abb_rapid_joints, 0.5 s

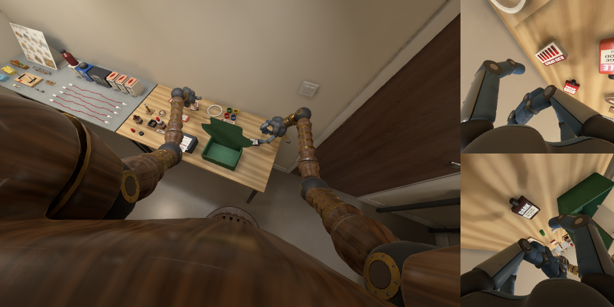R joints 11 27 -22 67 50 -92 -89, 705 -35 125, -10 63 -77, -12 76 64, 0, tips 0 35 115, 45 0 179, 0 -7 139, -45 0 179. L joints 28 29 -10 61 10 -48 -8, 883 545 124, 65 16 -74, -72 -18 -67, 0, tips 0 -35 115, 47 0 179, 0 7 139, -47 0 179. Torso joints 622. Base. Camera 99 18 995, 42 12 -90, 27 -96 0
T_ROB_R: MoveAbsJ [11.4,27.4,-22.4,66.7,49.9,-91.7,-88.6], vmax, fine, tool0;
T_ROB_R: g_MoveTo 0.0;
T_ROB_R: Set_thumb [0.0,35.0,115.0];
T_ROB_R: Set_index [45.1,0.0,179.2];
T_ROB_R: Set_middle [0.0,-7.2,138.8];
T_ROB_R: Set_ring [-45.1,0.0,179.2];
T_ROB_L: MoveAbsJ [28.5,29.3,-10.0,61.0,10.3,-48.1,-8.1], vmax, fine, tool0;
T_ROB_L: g_MoveTo 0.0;
T_ROB_L: Set_thumb [0.0,-34.8,115.4];
T_ROB_L: Set_index [47.2,0.0,178.8];
T_ROB_L: Set_middle [0.0,6.7,139.2];
T_ROB_L: Set_ring [-47.2,0.0,178.8];
Set_torso [621.6];
Set_base [0.0,0.0,0.0];

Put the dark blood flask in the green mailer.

T_ROB_R: MoveAbsJ [11.5,27.3,-22.2,68.2,49.8,-92.7,-87.7], vmax, fine, tool0;
T_ROB_R: Set_thumb [0.0,34.1,120.3];
T_ROB_R: Set_index [45.2,0.0,179.2];
T_ROB_R: Set_middle [0.0,-13.7,129.5];
T_ROB_R: Set_ring [-45.2,0.0,179.2];
T_ROB_L: MoveAbsJ [28.7,29.2,-10.2,62.5,10.2,-49.3,-7.8], vmax, fine, tool0;
T_ROB_L: Set_thumb [0.0,-34.4,120.9];
T_ROB_L: Set_index [47.8,0.0,179.1];
T_ROB_L: Set_middle [0.0,14.2,129.8];
T_ROB_L: Set_ring [-47.8,0.0,179.1];
Set_torso [571.4];
